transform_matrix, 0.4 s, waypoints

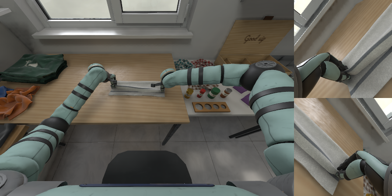R 552 -102 877, -5 0 -100, 99 -9 -5, 1, tips 12 29 106, 18 43 106, 3 43 106. L 587 224 878, -5 1 -100, -100 7 5, 0, tips 13 -29 106, 23 -40 105, 7 -42 106. Base. Head 0 49. Camera 125 0 1381, 58 0 -82, 0 -100 0
right matrix: 0.087 0.995 -0.052 0.552 0.996 -0.087 0.003 -0.102 -0.002 -0.052 -0.999 0.877; gripper: 0.001; thumb: 0.012 0.029 0.106; index: 0.018 0.043 0.106; middle: 0.003 0.043 0.106
left matrix: -0.069 -0.996 -0.049 0.587 -0.998 0.069 0.006 0.224 -0.003 0.050 -0.999 0.878; gripper: 0.000; thumb: 0.013 -0.029 0.106; index: 0.023 -0.040 0.105; middle: 0.007 -0.042 0.106
base: 0.000 0.000 0.000
head: -0.001 0.851

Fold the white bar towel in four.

right matrix: 0.086 0.996 -0.039 0.555 0.996 -0.086 0.003 -0.102 0.000 -0.039 -0.999 0.894; gripper: 0.000; thumb: 0.015 0.054 0.096; index: 0.016 0.027 0.099; middle: 0.004 0.036 0.102
left matrix: -0.070 -0.997 -0.040 0.590 -0.998 0.070 0.007 0.224 -0.004 0.041 -0.999 0.895; thumb: 0.015 -0.056 0.095; index: 0.016 -0.029 0.100; middle: 0.005 -0.032 0.101
head: -0.003 0.851
